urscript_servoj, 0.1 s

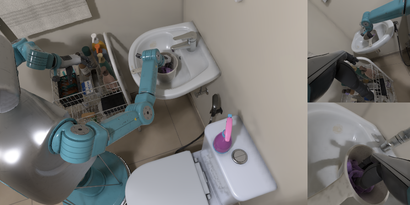R joints 56 13 -33 61 15 -74 37, 656 -213 338, -13 4 -99, 96 -26 -14, 17, tips 14 34 123, 21 63 126, 4 69 125. L joints 72 24 -64 142 43 -115 77, 375 55 529, 0 0 -100, -97 26 0, 96, tips 15 12 123, 21 -106 124, 4 -106 125. Torso joints 261. Camera 9 -618 1396, 38 30 -88, 46 -88 -10
servoj([0.9800, 0.2279, -0.5725, 1.0672, 0.2578, -1.2971, 0.6465]) # right
rq_move(209) # right
set_thumb([0.014, 0.034, 0.123]) # right
set_index([0.021, 0.063, 0.126]) # right
set_middle([0.004, 0.069, 0.125]) # right
servoj([1.2651, 0.4171, -1.1241, 2.4730, 0.7538, -2.0066, 1.3400]) # left
rq_move(0) # left
set_thumb([0.015, 0.012, 0.123]) # left
set_index([0.021, -0.106, 0.124]) # left
set_middle([0.004, -0.106, 0.125]) # left
set_torso([0.261])

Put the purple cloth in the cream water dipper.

servoj([0.9827, 0.2297, -0.5709, 1.0754, 0.2606, -1.3080, 0.6447]) # right
rq_move(85) # right
set_thumb([0.016, 0.005, 0.124]) # right
set_index([0.021, 0.087, 0.125]) # right
set_middle([0.004, 0.085, 0.125]) # right
